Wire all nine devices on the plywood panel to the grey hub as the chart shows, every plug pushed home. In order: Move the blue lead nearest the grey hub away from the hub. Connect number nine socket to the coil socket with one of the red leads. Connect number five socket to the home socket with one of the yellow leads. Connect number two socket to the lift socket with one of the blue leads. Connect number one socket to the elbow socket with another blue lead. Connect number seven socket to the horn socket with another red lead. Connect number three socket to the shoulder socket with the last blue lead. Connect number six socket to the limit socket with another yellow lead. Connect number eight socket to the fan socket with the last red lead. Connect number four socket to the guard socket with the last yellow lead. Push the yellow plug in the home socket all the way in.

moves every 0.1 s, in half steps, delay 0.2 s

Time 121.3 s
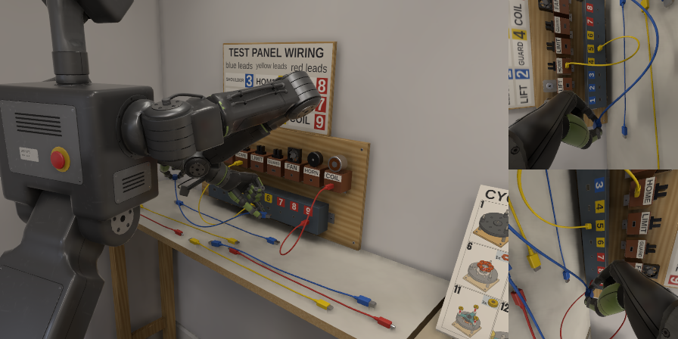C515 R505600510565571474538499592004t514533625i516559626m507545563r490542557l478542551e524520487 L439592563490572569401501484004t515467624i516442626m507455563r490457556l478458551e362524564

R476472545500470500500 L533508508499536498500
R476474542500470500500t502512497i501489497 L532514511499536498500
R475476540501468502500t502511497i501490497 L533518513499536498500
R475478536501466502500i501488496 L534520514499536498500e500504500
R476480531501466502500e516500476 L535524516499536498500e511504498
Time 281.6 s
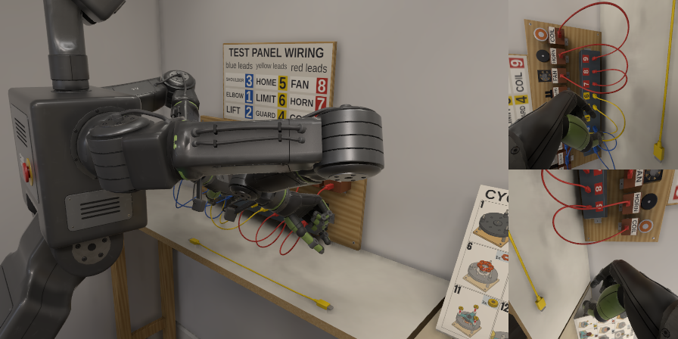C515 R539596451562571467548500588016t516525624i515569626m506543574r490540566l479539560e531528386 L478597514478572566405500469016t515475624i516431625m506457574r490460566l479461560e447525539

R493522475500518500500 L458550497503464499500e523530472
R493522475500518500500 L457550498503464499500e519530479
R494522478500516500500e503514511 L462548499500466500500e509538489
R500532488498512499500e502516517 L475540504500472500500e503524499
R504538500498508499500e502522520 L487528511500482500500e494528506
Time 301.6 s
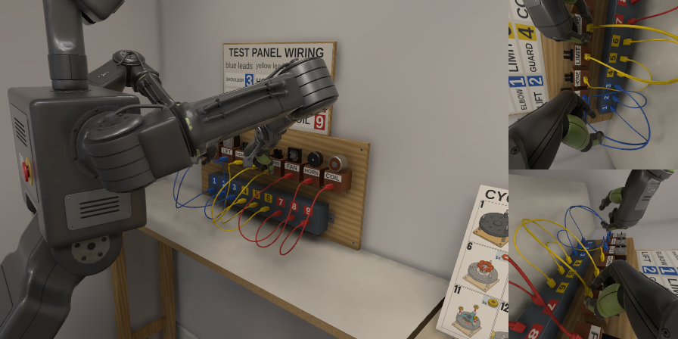C515 R512578538544574551426498568004t517533624i516560625m507545564r490543556l479542552e523513430 L458578551463572559415499448016t515475625i515431626m506457574r490459566l479461560e407509559

Rt499513496i502486495
Rt500515495i503485494
hold
Rt499515495
hold
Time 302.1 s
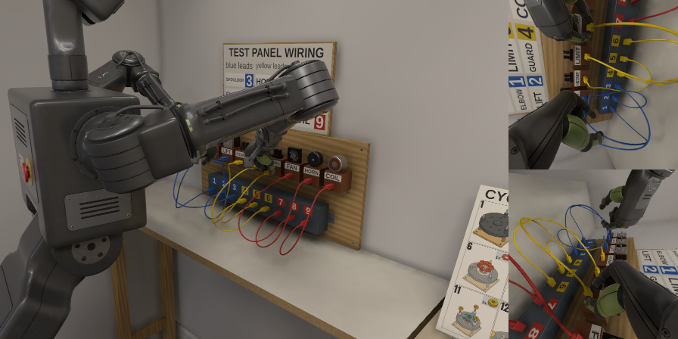C515 R512578538544574550426498568003t517534624i516559625m507545563r490543556l478542551e523514430 L458579551463572559415499448016t515475625i515431626m506457574r490459566l479461560e407509559

hold
R498496496
R495496493
R492494486
R490492478t500510497i501490497
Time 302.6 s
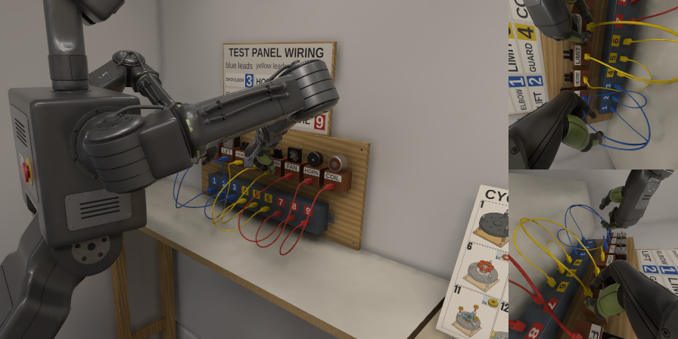C515 R512578538544574550426498568003t516534624i517559625m507545563r490543556l478542551e523514430 L458579551463572559415499448016t515475625i515431626m506457574r490459566l479461560e407509559

R489492480t501505498i500494498
R490496485t501505499
hold
Rm500500501l500500501
R499498497
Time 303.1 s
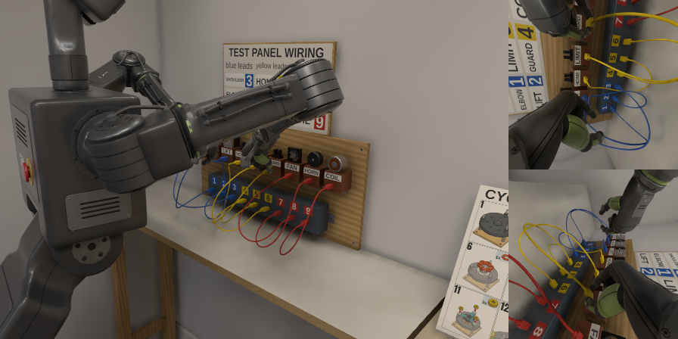C515 R510577534544574551427498568004t515532624i516559625m507545563r490543556l478542551e524513427 L458579551463572559415499448016t515475625i515431626m506457574r490459566l479461560e407509559

hold
hold
R498498496
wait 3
Rt502507498
hold
hold
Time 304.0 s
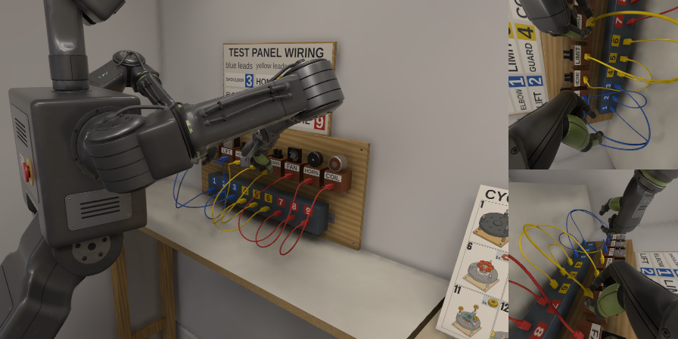C515 R510577534544574551426498568004t515532624i516559625m507545564r490543556l478542552e524513426 L458579551463572559415499448016t515475625i515431626m506457574r490459566l479461560e407509559

hold
hold
R497498498
hold
hold
hold
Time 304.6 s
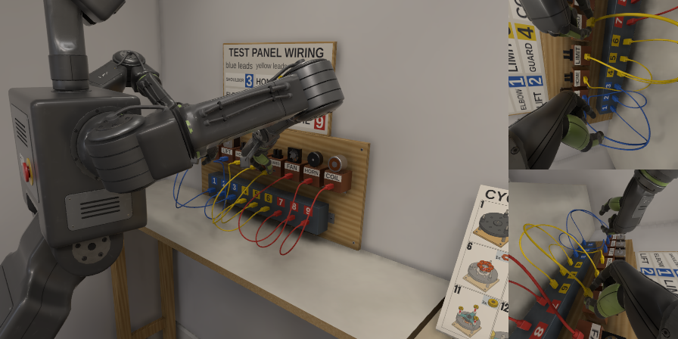C515 R510577534544574551427498568004t516533624i516559625m507545564r490543556l478542552e524513426 L458579551463572559415499448016t515475625i515431626m506457574r490459566l479461560e407509559

R503498502495500509500e494492510
R508496509489500515500e496506514
R506494513490500513500
R503502511
R502502508
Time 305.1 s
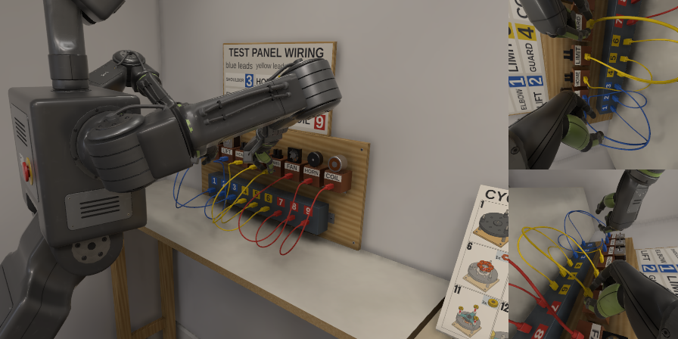C515 R511577536539579547427496568004t516533624i516559625m507545564r490543556l478542552e524513428 L458579551463572559415499448016t515475625i515431626m506457574r490459566l479461560e407509559

R501502505
R501500505
R504498505
Rt499507498
R506498501t498509497i501492498
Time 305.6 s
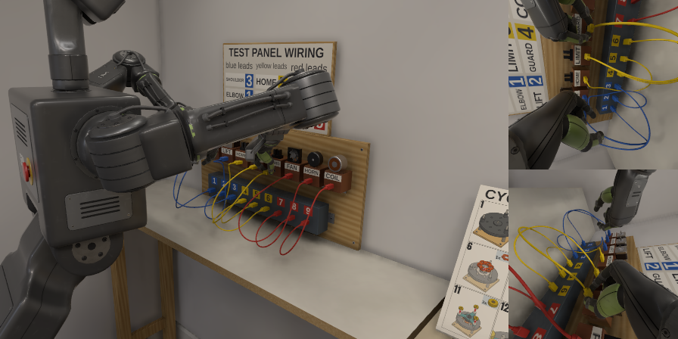C515 R511578538538581546427496568004t517532624i516559625m507545564r490543556l478542552e524518430 L458579551463572559415499448016t515475625i515431626m506457574r490459566l479461560e407509559

Rt498511497i501490497m500500499l500500499
Rt500512496i502488496
Rt500513496i502486495
Rt500515495i503484494
hold
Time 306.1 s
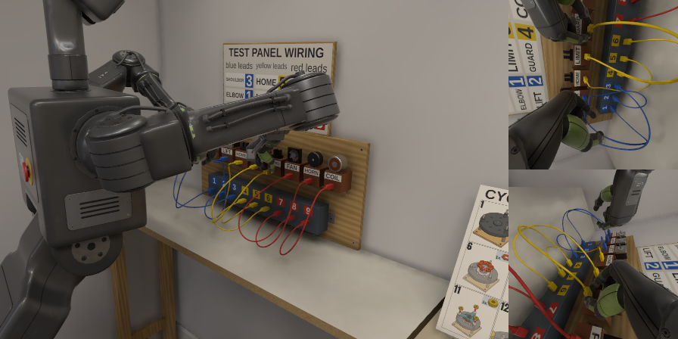C515 R512578539537581546427496568003t516534624i516559625m507545563r490543556l478542551e524519430 L458579551463572559415499448016t515475625i515431626m506457574r490459566l479461560e407509559

hold
hold
R501498498
hold
hold
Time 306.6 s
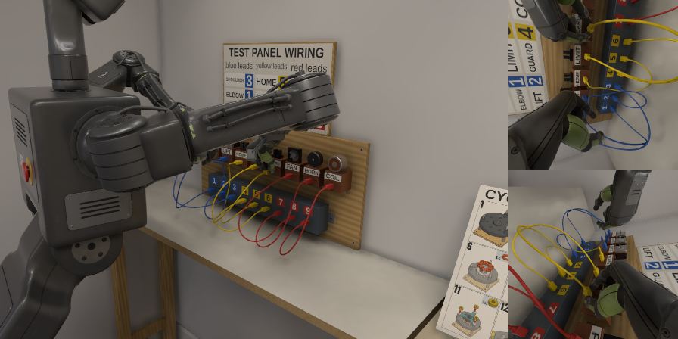C515 R512578539537581546427496568002t516534623i517558625m507545563r490543556l478542551e524519430 L458579551463572559415499448016t515475625i515431626m506457574r490459566l479461560e407509559

R500498496
R498496492
R496494484t501513496i502487495
R491490476t500508498i500492498
R490490478t500505498i500494498
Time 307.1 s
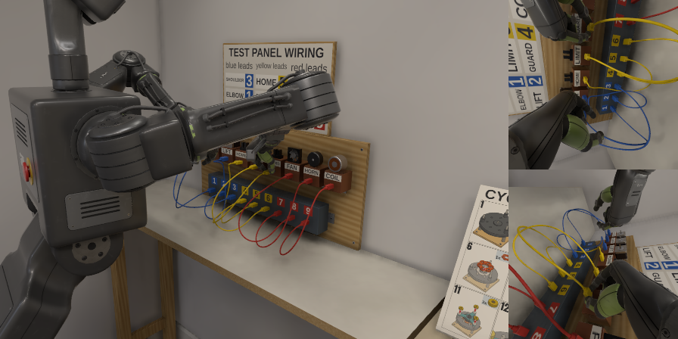C515 R512578538538581546427496568003t515534624i517559625m507545563r490543556l478542551e524518430 L458579551463572559415499448016t515475625i515431626m506457574r490459566l479461560e407509559

R490494485
R494498490m500500501l501500501
Rt501506499
hold
R498498499
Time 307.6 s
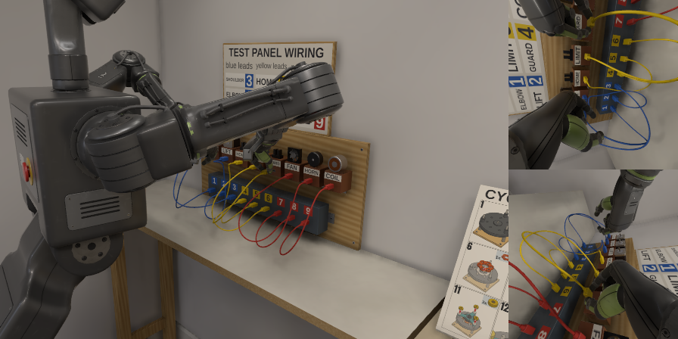C515 R510577534538581546427496568004t515532623i516559625m507545563r490543556l478542551e525515427 L458579551463572559415499448016t515475625i515431626m506457574r490459566l479461560e407509559

hold
hold
hold
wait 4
R507498504501506505500e500504504
R514498512501510510500e499512509
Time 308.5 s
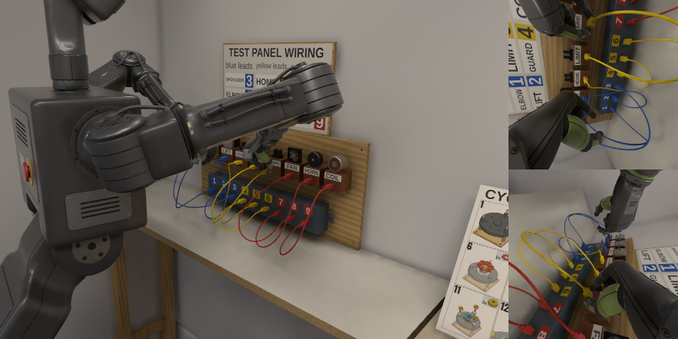C515 R510577535538581546427496568004t515532624i516559625m507545563r490543556l478542551e525515427 L458579551463572559415499448016t515475625i515431626m506457574r490459566l479461560e407509559

R511500513500506507500e500518512
R506504510501502503500e499514509
R504502509
R503502506
R504498505
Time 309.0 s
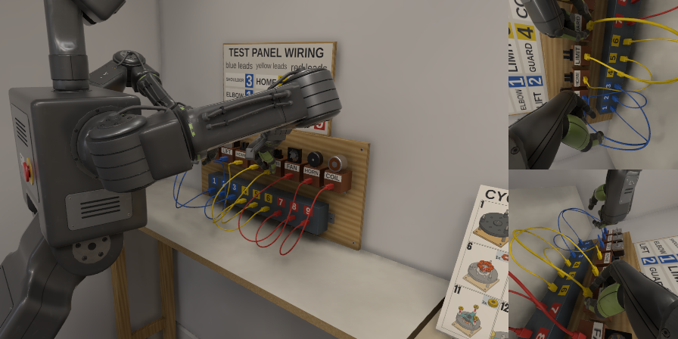C515 R513578538536582544430491571004t515532624i516559625m507545563r490543556l478542551e524517429 L458579551463572559415499448016t515475625i515431626m506457574r490459566l479461560e407509559

R505498503t499509497i501493498
Rt499511497i501491498
Rt500512496i502489496
Rt500512496i502487495m500500499l500500499
Rt500514495i503485494
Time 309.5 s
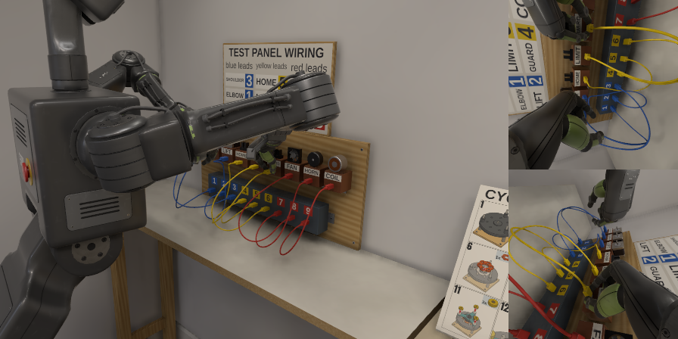C515 R513578539535582544430491571003t516534624i516560625m507545563r490543556l478542551e524519430 L458579551463572559415499448016t515475625i515431626m506457574r490459566l479461560e407509559

Rt500515495
hold
hold
R503498499
R506498501500498500500t502525490i504476489m500500501l500500501
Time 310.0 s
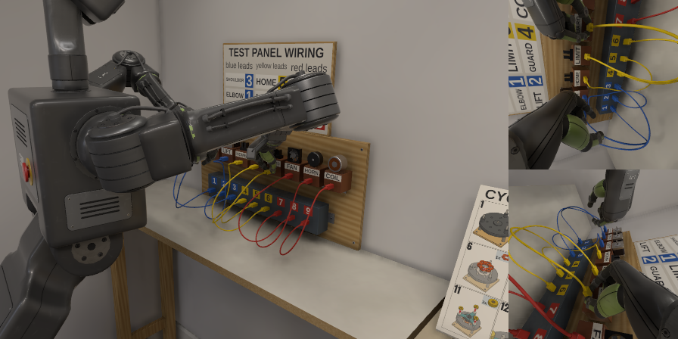C515 R513578539535582545430491571003t516534624i517559625m507545562r490543556l478542551e524519430 L458579551463572559415499448016t515475625i515431626m506457574r490459566l479461560e407509559

R510498503498490499500t504537480i506464479
R512498503497488498500t504538480i508464479
R516500505
R517500507499496497500i508463478l501500500
R517502507m500500499
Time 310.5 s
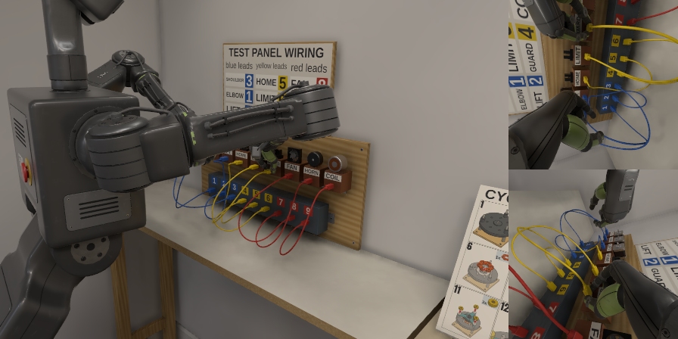C515 R514578539533583545426493567001t517535623i516559625m507545563r490543556l478542551e525523430 L458578551463572559415499448016t515475625i515431626m506457574r490459566l479461560e407509559

R521502508499500497500
R523502504
R522504506500500496500t500535481
R520506509
R519504511501502498500t501535481i508461477
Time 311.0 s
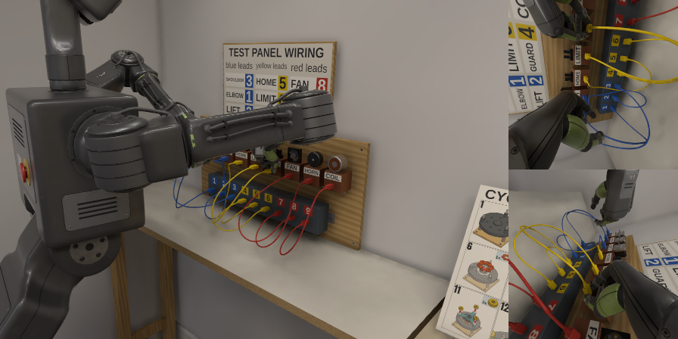C515 R515578540533584544425495566001t519537623i516560625m507545562r490543556l478542551e525526431 L457578551463572559415499448016t515475625i515431626m506457574r490459566l479461560e407510559

R519500511
hold
R518502508
R514502504503504499500
R504500500504504500500
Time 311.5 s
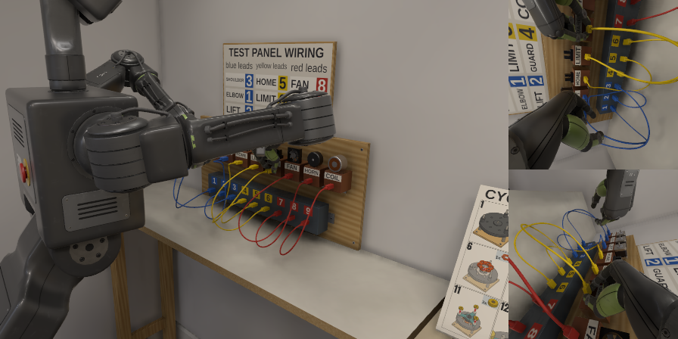C515 R515578540533584544424496565001t520537623i517560625m507545562r490543556l478542551e525526432 L458578550463572559415499448016t515475625i515431626m506457574r490459566l479461560e407510559

R501500498504504500500
hold
hold
hold
R498498496
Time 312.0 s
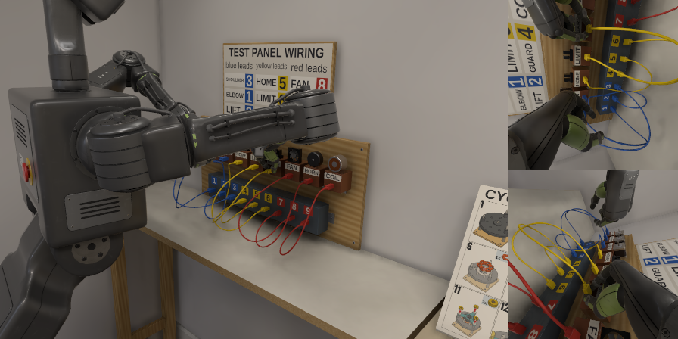C515 R515578540533583545426494566001t519536623i516560625m507545562r490543556l478542551e525525431 L458579551463572559415499448016t515475625i515431626m506457574r490459566l479461560e408509559

R495498493
R495498493t502533483i507464480l500500499
Rt501526489i505470486m500501499r499501499
Rt500518493i504477491r499501498l500501499
Rt501519492i504477490l500500499
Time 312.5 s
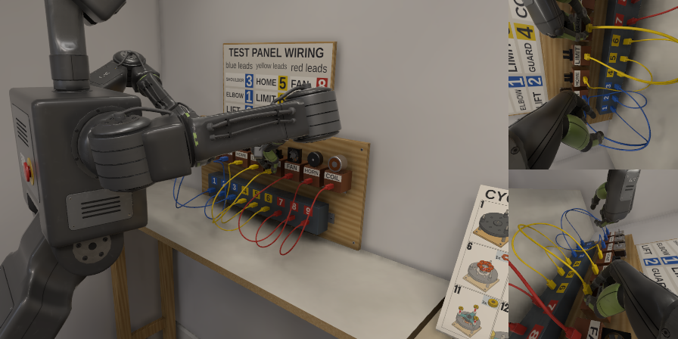C515 R515578540534583545426494567001t518536623i516560625m507545562r490543556l478542551e525524430 L458579551463572559415499448016t515475625i515431626m506457574r490459566l479461560e407509559

Rt502525490i504473488m500500501r500500499
Rt503529487i506470485r500500501l500499501
R496498495499502502500t504531485i507468483e498494503
R495498497501508503500t504529487i506470485e495482504
R493498496505512503500t503525489i505474488
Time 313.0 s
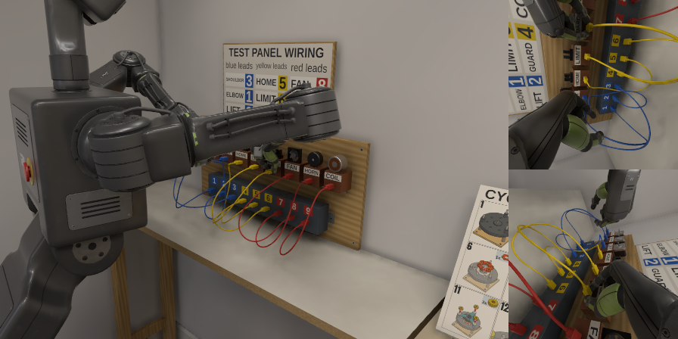C515 R515578540534583545426494567002t517535623i516560625m507545562r490544555l478542550e525524430 L458579551463572559415499448016t515475625i515431626m506457574r490459566l479461560e407509559

R490494485504510500500t503522491i505477490
R488490477t503520492i504479491
R486490476t505518493i504480492
R490490481t503514495i503484494
Rt500507498i500491497
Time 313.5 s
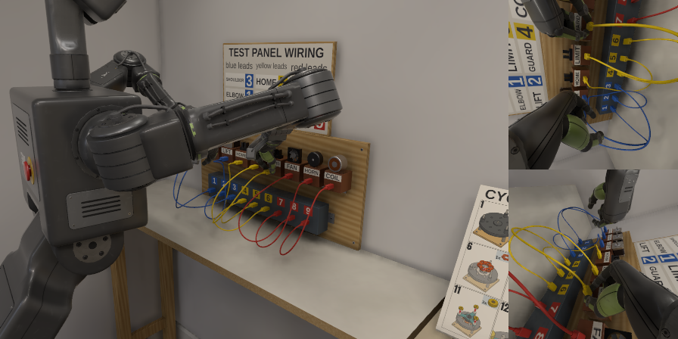C515 R513577538536582544431492571002t518535623i516560625m507545562r490544556l477542551e524517429 L458579551463572559415499448016t515475625i515431626m506457574r490459566l479461560e407509559

Rt499505499i500493498
R500500500499500502500t500506498
Rt500507498i501494498l501500500
Rr500499500
hold
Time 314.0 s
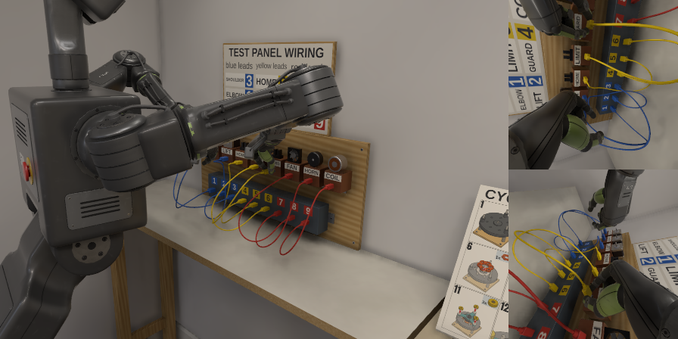C515 R512577536535583544431491572004t519533624i516560625m507545562r490544556l477542551e525516428 L458579551463572559415499448016t515475625i515431626m506457574r490459566l479461560e407509559

hold
hold
R495498488499510497500
R490498473499518495500e475432504
R486494469500520496500t500508497m500499501e480446498
R483498462499524497500t500510497i501492498e501490487
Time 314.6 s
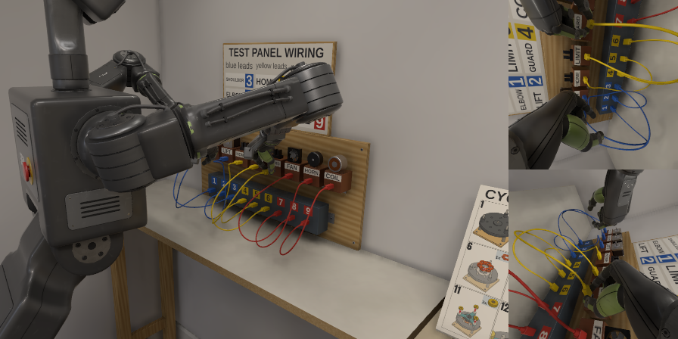C515 R512577535537582543433492574004t519534624i516560625m507545562r490543556l478542551e523512428 L458579551463572559415499448016t515475625i515431626m506457574r490459566l479461560e407509559

R483496458499532495500t501511497i502490497e516520479
R483496453500536493500t500509497i501491497
R484494452500536493500t501510497i502489497m499501499
R483498449499534495500t501511496i502487496
R485500443500534493500t500513495i502486495
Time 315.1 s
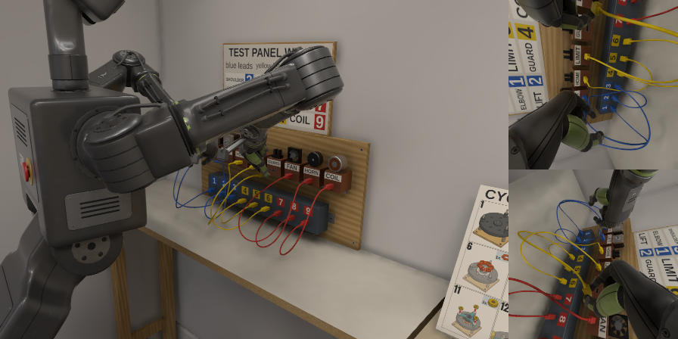C515 R508576525551580531453496588003t519535624i516561625m507544563r490543556l478542551e524509424 L458579551463572559415499448016t515475625i515431626m506457574r490459566l479461560e407509559

R486508432498536492500t500515494i502484494
R490518421497536494500t500515495
R495532416497534494500
R500548419497536494500e503524515
R503566428497536494500e502538529
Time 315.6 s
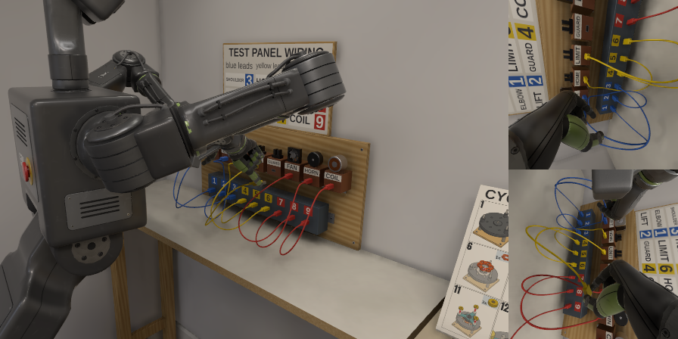C515 R505578507562577511485498599003t520535623i516560625m506545562r490543556l478542551e525511424 L458579551463572559415499448016t515475625i515431626m506457574r490459566l479461560e407509559

R504578438497534494500e499554538
R499586446498532492500e496566546
R492590454498530492500e490588550
R488590465497526494500e492608534 Le500500500
R486586471498522496500t500513495i502487495
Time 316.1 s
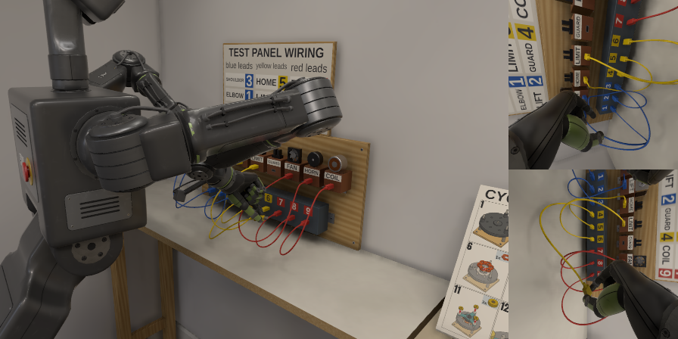C515 R505597487567574489517499598003t520535624i516560625m506545562r490543556l478542551e525523431 L458579551463572559415499448016t515475625i515431626m506457574r490459566l479461560e407509559

R490572478499516497500t499508497i501492497
R494550490499508497500t499506498i501494498e489554507
R498538496m500500501e495550493
R499534497e498550483
R499522497e499534486
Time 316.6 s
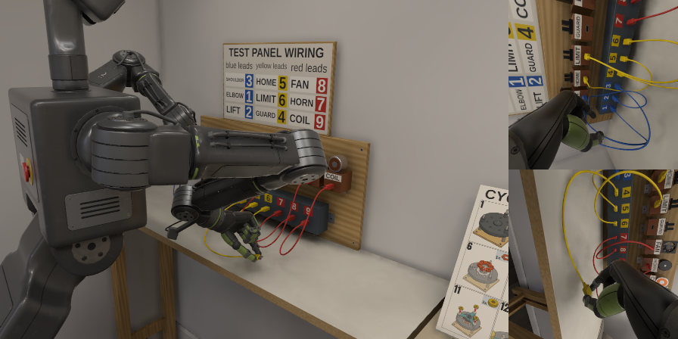C515 R503618481566571476535500594003t519534623i516561625m506545562r490543556l478542551e522546438 L458579551463572559415499448016t515475625i515431626m506457574r490459566l479461560e407509559

R499508497
hold
hold
hold
hold
